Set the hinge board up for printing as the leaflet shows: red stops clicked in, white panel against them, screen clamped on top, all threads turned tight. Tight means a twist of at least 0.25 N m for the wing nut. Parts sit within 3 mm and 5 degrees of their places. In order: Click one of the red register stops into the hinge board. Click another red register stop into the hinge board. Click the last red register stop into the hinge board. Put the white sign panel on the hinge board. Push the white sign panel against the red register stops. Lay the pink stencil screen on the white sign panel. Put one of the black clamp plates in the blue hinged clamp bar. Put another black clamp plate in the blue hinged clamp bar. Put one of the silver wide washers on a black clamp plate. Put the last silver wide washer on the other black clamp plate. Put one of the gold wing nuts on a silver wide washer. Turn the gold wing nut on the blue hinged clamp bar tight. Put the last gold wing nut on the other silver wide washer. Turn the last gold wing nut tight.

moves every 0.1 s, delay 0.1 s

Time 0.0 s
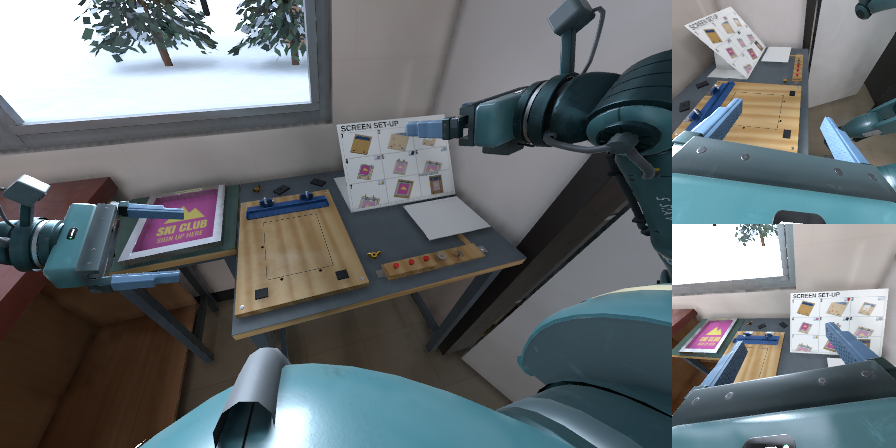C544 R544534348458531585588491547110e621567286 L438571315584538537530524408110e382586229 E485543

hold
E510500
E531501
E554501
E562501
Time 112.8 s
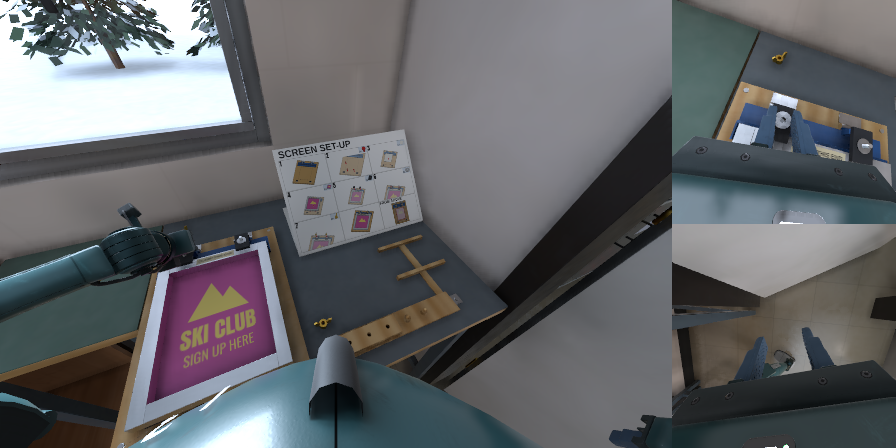C544 R625634254518597517564501423050e620533187 L404611346470571564590498544021e372562254 E500543

L500503500
L500503500
L500505500
L500506500
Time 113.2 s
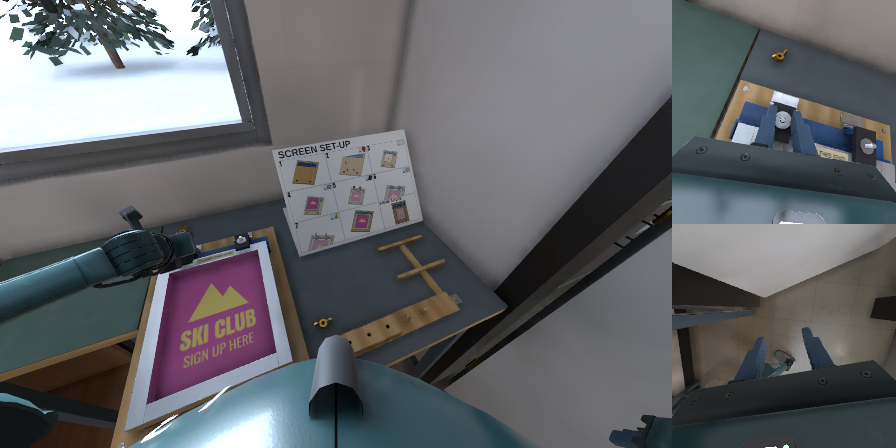C544 R625634254518597517564501423050e619533187 L404612346470571564590498544021e372563254 E500543

L500506500
L500505499
L500506499
hold
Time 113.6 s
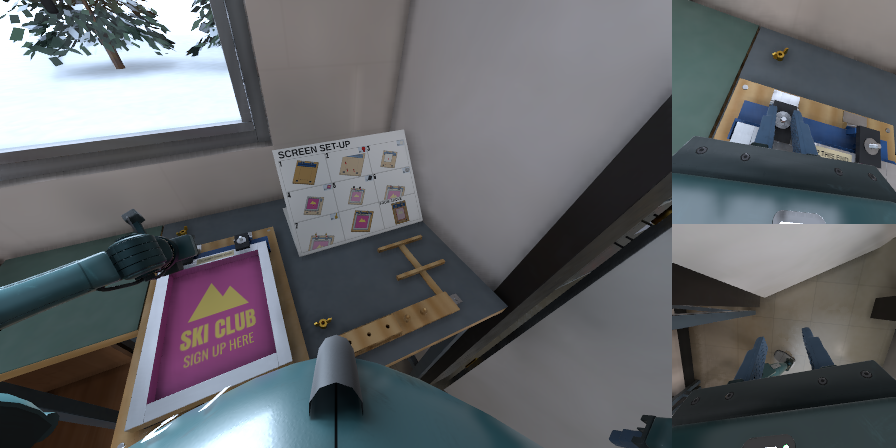C544 R625635254518597517564501423050e619533187 L404614346470570565590499544021e372564254 E500543

L500500500
hold
hold
hold
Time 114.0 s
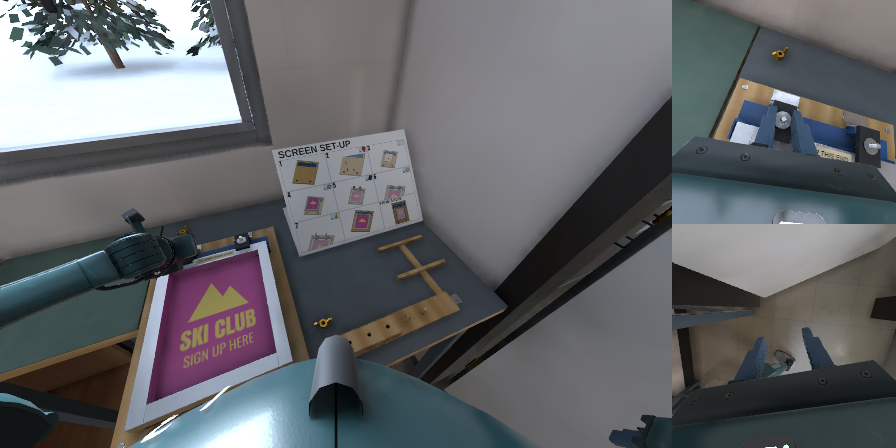C544 R625634254518597517564501423050e620533187 L404614346470571564590498544021e372564254 E500543

hold
hold
L500501500500500500512
hold
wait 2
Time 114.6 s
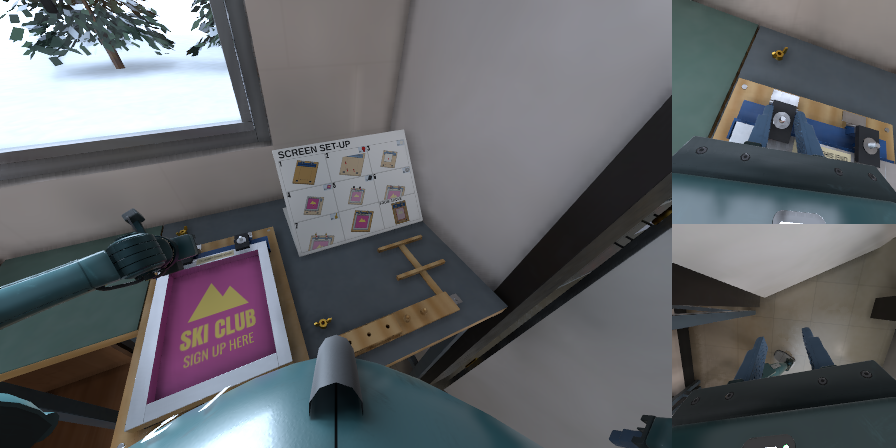C544 R625634254518597517564501423050e619533187 L405614346470570564590498544033e372564254 E500543

L499497500
L499489500
L496483505500504500500
L490486513499511500500
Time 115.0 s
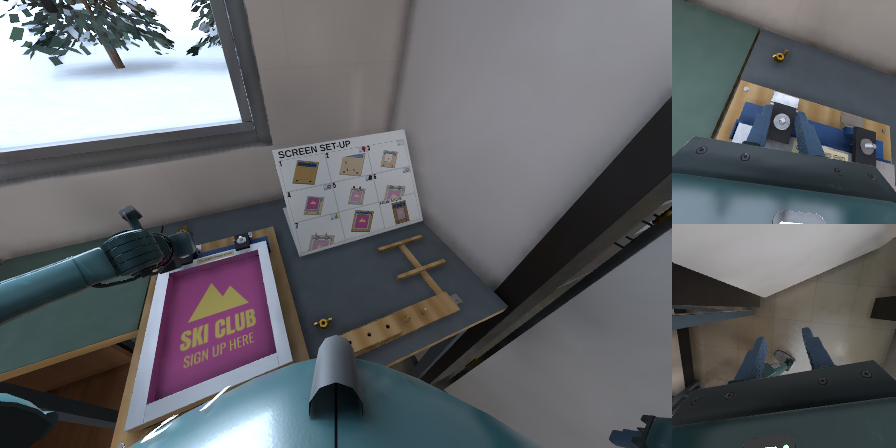C544 R625634254518597517564501423050e620533187 L404611346470571564590498543033e372563254 E500543

L482494520498518500500
L475504527497524500500
L472510530497528500500
L474511528498526500500
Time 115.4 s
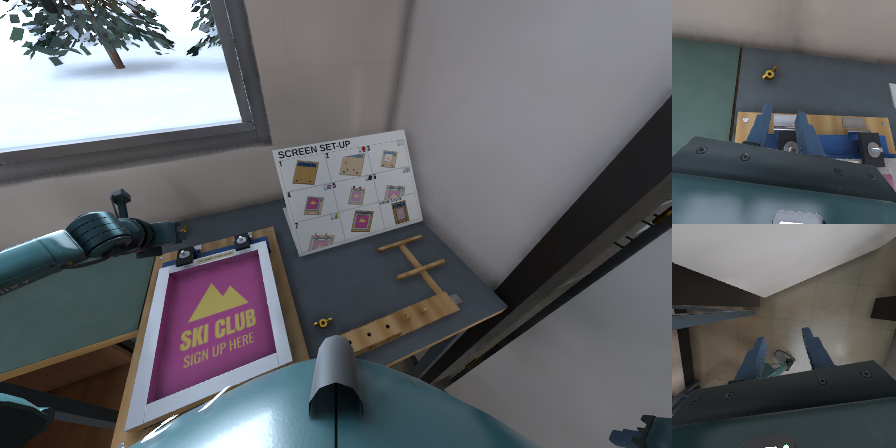C544 R625634254518597517564501423050e619533187 L396610356490573567599500515033e370557251 E500543

L477509525499522500500
L480509522499520500500
L481508520499519501500
L483507517499517501500e508509519
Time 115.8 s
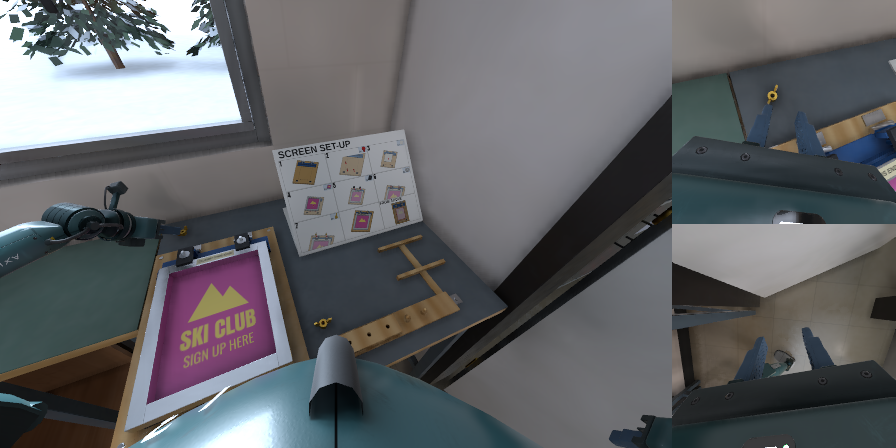C544 R625634254518597517564501423050e619533187 L386614366512575565599500483033e372559255 E500543

L488505512500513501500e507507516
L493503508500508501500e505504511
Le503503505
L500500501500501500500
